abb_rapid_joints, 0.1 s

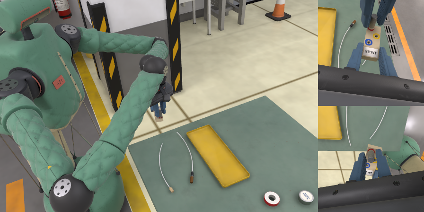R joints 85 45 -72 121 -86 104 118, 639 -140 221, 0 0 -100, -67 -74 0, 21. L joints 62 38 -63 131 62 -55 -162, 612 -86 196, 29 -80 -53, -94 -34 0, 31. Torso joints 589. Camera 868 -980 984, -20 74 -64, 98 19 -9
T_ROB_R: MoveAbsJ [84.8,45.0,-72.3,121.3,-86.4,103.8,118.2], vmax, fine, tool0;
T_ROB_R: g_MoveTo 20.9;
T_ROB_L: MoveAbsJ [62.1,37.7,-63.1,131.0,61.8,-54.9,-162.1], vmax, fine, tool0;
T_ROB_L: g_MoveTo 31.3;
Set_torso [589.5];

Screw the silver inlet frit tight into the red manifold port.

T_ROB_R: MoveAbsJ [84.6,45.0,-72.0,121.4,-86.3,104.0,90.2], vmax, fine, tool0;
T_ROB_L: MoveAbsJ [62.1,37.7,-63.1,131.1,61.9,-54.9,-162.0], vmax, fine, tool0;
T_ROB_L: g_MoveTo 0.0;
Set_torso [588.5];
